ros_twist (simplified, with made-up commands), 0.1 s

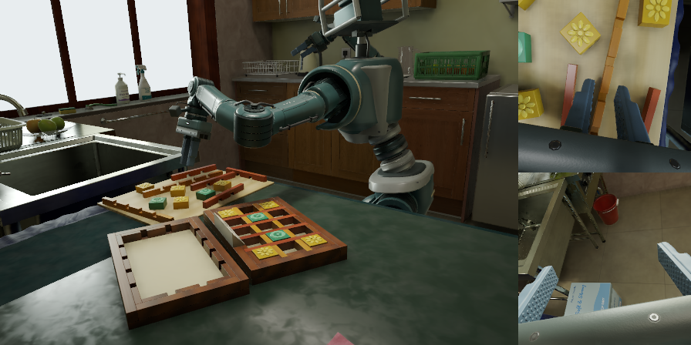R 402 -317 351, 84 16 -51, 12 -99 -11, 110. L 383 456 82, 10 31 -95, 95 -30 1, 24. Base. Camera -389 1304 391, 51 -81 -30, -85 -52 -4

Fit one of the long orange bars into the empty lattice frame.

right_twist: {linear: {x: 0.000, y: 0.000, z: 0.000}, angular: {x: 0.00, y: 0.00, z: 0.00}}
right_gripper: {position: 0.110}
left_twist: {linear: {x: 0.010, y: -0.013, z: -0.034}, angular: {x: 0.00, y: 0.00, z: 0.00}}
left_gripper: {position: 0.024}
cmd_vel: {linear: {x: 0.000, y: 0.000}, angular: {z: 0.00}}
